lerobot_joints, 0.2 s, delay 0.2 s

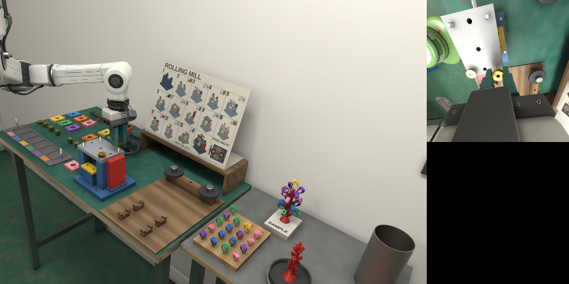R joints -69 66 90 113 -67 -99 -140, 709 60 181, 0 0 -100, 99 14 0, 23. Torso joints 570. Base. Camera 179 -851 741, 66 59 -46, 71 -70 12
{"j1.pos": -68.8, "j2.pos": 65.6, "j3.pos": 90.1, "j4.pos": 112.7, "j5.pos": -67.4, "j6.pos": -99.4, "j7.pos": -140.3, "grip.pos": 24, "t1.pos": 569.8, "forward.pos": 0.0, "left.pos": 0.0, "turn_left.pos": 0.0}

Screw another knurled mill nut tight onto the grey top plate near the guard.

{"j1.pos": -69.1, "j2.pos": 64.8, "j3.pos": 91.1, "j4.pos": 112.2, "j5.pos": -66.2, "j6.pos": -98.6, "j7.pos": -139.6, "grip.pos": 0, "t1.pos": 569.8, "forward.pos": 0.0, "left.pos": 0.0, "turn_left.pos": 0.0}
